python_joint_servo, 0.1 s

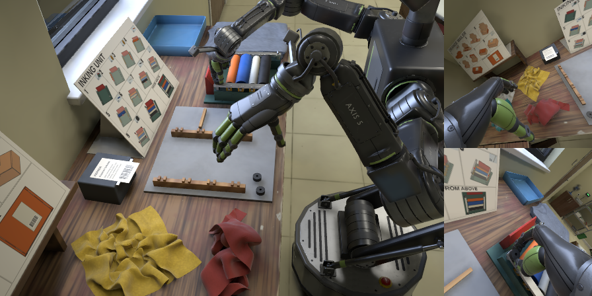R joints 104 16 -105 76 75 -103 121, 574 -140 91, 0 0 -100, 41 -91 0, 13, tips 6 33 122, 22 61 125, 10 61 124, -10 43 56, -22 42 51. L joints 125 76 -75 98 83 -107 31, 401 448 329, 1 0 -100, -97 -25 -1, 96, tips 15 12 123, 21 -106 124, 4 -106 125, -13 -107 122, -28 -104 102. Torso joints 290. Base. Camera 347 999 829, 14 -72 -67, -99 -15 -5
right.servo_j([1.816, 0.276, -1.834, 1.326, 1.303, -1.800, 2.120])
right.gripper.move(0.013)
right.move_thumb(0.006, 0.033, 0.122)
right.move_index(0.022, 0.061, 0.125)
right.move_middle(0.010, 0.061, 0.124)
right.move_ring(-0.010, 0.043, 0.056)
right.move_little(-0.022, 0.042, 0.051)
left.servo_j([2.189, 1.323, -1.316, 1.706, 1.448, -1.861, 0.548])
left.gripper.move(0.096)
left.move_thumb(0.015, 0.012, 0.123)
left.move_index(0.021, -0.106, 0.124)
left.move_middle(0.004, -0.106, 0.125)
left.move_ring(-0.013, -0.107, 0.122)
left.move_little(-0.028, -0.104, 0.102)
torso.move(0.290)
base.move(0.000, 0.000, 0.000)

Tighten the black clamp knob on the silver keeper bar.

right.servo_j([1.816, 0.269, -1.831, 1.318, 1.302, -1.797, 2.121])
right.gripper.move(0.000)
right.move_thumb(0.027, 0.071, 0.103)
right.move_index(0.020, 0.041, 0.117)
right.move_middle(0.005, 0.042, 0.115)
right.move_ring(-0.010, 0.042, 0.056)
right.move_little(-0.021, 0.042, 0.051)
left.servo_j([2.189, 1.324, -1.316, 1.706, 1.448, -1.860, 0.547])
